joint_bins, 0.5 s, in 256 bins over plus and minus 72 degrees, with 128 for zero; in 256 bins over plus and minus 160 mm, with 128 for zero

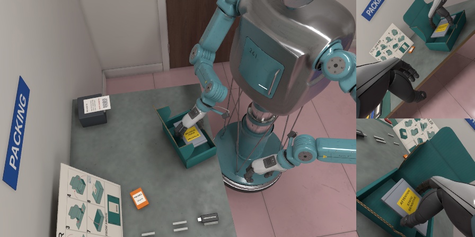R joints 34 6 -57 103 -8 -100 60, 445 -22 86, 1 -6 -100, 99 -14 1, 81, tips 16 0 125, 21 96 125, 4 97 126. L joints 40 84 -57 131 53 -44 26, 384 300 146, 2 4 -100, -87 50 0, 41, tips 15 -19 124, 21 -75 126, 4 -75 125. Torso joints 369. Base. Camera 864 509 1211, -31 -45 -84, -81 59 -2

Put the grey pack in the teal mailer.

121 128 125 113 123 146 134 178 127 126 128 129 130 128 128 128 128 128 128 128 128 128 128 128 109 128 128 128 128 128 128 128 128 128 128 128 128 128
